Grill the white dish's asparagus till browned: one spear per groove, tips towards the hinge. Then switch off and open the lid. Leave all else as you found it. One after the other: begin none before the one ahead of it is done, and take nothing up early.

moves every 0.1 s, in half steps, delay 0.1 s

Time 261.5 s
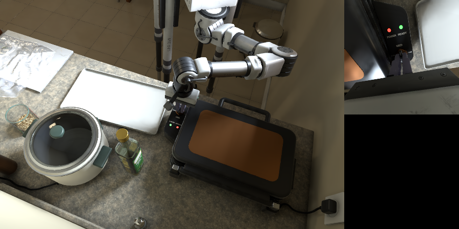C560 R509694366500600501407500537007e596650388

hold
hold
hold
hold
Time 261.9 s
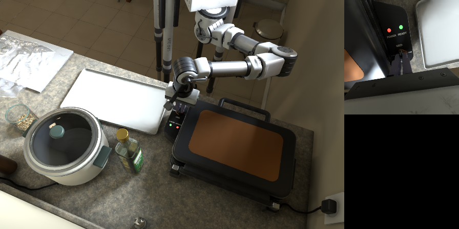C560 R509694366500600501407500537007e596650388

hold
hold
hold
hold
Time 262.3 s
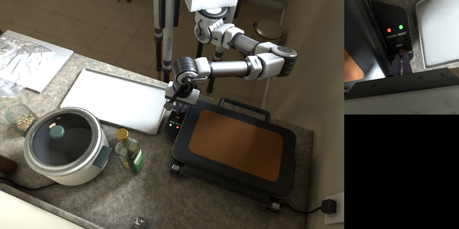C560 R509694366500600501407500537007e596650388

hold
hold
hold
hold
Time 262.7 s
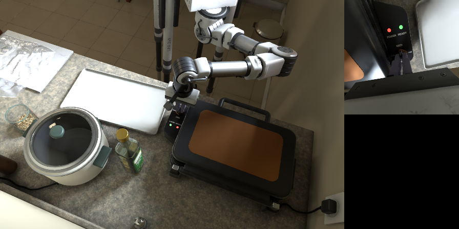C560 R509694366500600501407500537007e596650388

hold
hold
hold
hold
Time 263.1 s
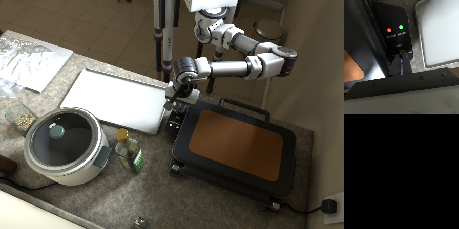C560 R509694366500600501407500537007e596650388

hold
hold
hold
hold
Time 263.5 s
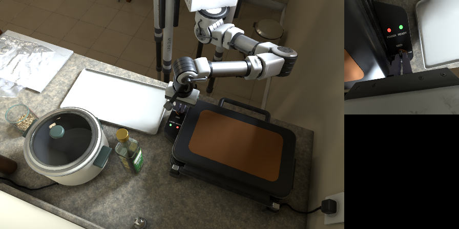C560 R509694366500600501407500537007e596650388

hold
hold
hold
hold
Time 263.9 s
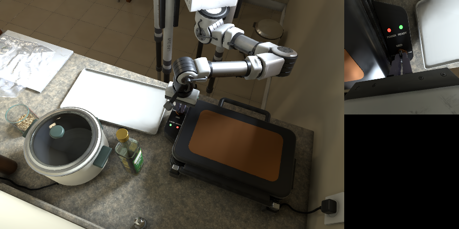C560 R509694366500600501407500537007e596650388

hold
hold
hold
hold
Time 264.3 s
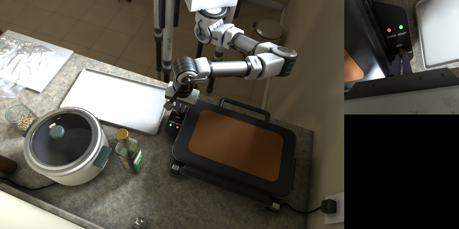C560 R509694366500600501407500537007e596650388

hold
hold
hold
hold
